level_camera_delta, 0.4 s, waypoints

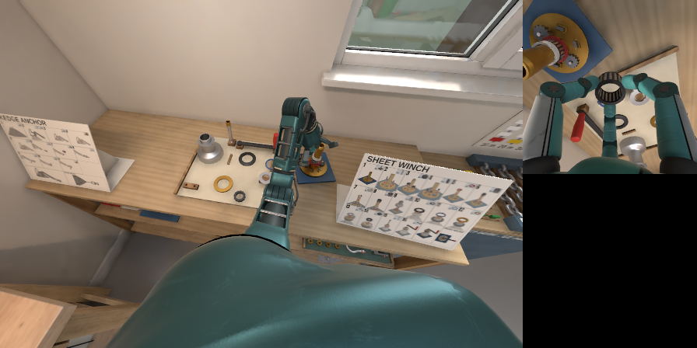R 160 536 444, -1 100 -5, -91 -3 -41, 37, tips 0 -26 152, 23 13 152, -24 14 152. Base. Camera 704, 0 83 56, 100 0 0

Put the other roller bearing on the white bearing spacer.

R580454561504531498485t500509497i489493495m511493496 B500500500
